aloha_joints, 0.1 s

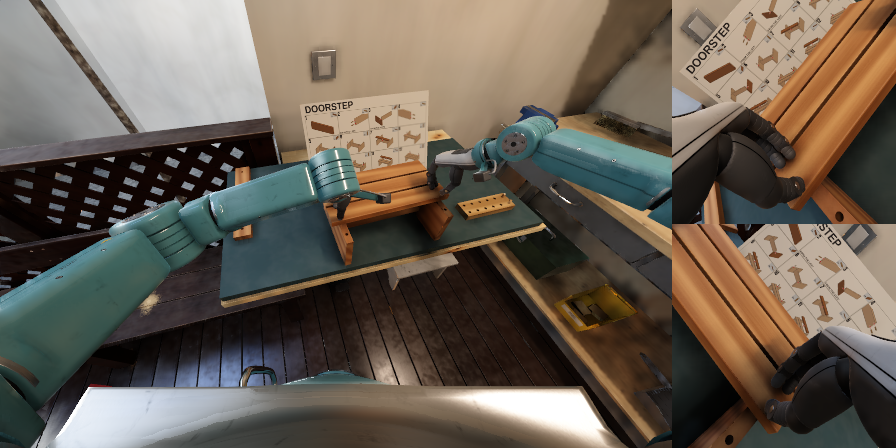R joints 81 53 -86 84 84 -46 -1, 569 -279 165, 1 0 -100, 85 53 1, 15, tips 14 31 123, 21 59 124, 4 63 124. L joints 66 10 -72 98 27 -97 75, 487 -11 166, 1 -1 -100, -100 -4 -1, 22, tips 14 -29 124, 21 -66 126, 4 -65 125. Torso joints 406. Base. Head 0 52. Camera 107 1 582, 63 0 -78, 0 -100 0
[1.148, 0.175, -1.260, 1.711, 0.463, -1.685, 1.315, 0.23, 0.014, -0.029, 0.124, 0.021, -0.066, 0.126, 0.004, -0.065, 0.125, 1.422, 0.933, -1.503, 1.471, 1.466, -0.809, -0.017, 0.16, 0.014, 0.031, 0.123, 0.021, 0.059, 0.124, 0.004, 0.063, 0.124, 0.406, 0.000, 0.000, 0.000, -0.002, 0.899]

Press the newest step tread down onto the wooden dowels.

[1.131, 0.170, -1.283, 1.675, 0.451, -1.657, 1.312, 0.23, 0.016, -0.028, 0.125, 0.022, -0.065, 0.125, 0.004, -0.065, 0.125, 1.393, 0.913, -1.509, 1.429, 1.483, -0.782, -0.058, 0.00, 0.016, 0.042, 0.120, 0.021, 0.056, 0.123, 0.004, 0.061, 0.124, 0.404, 0.000, 0.000, 0.000, 0.000, 0.897]
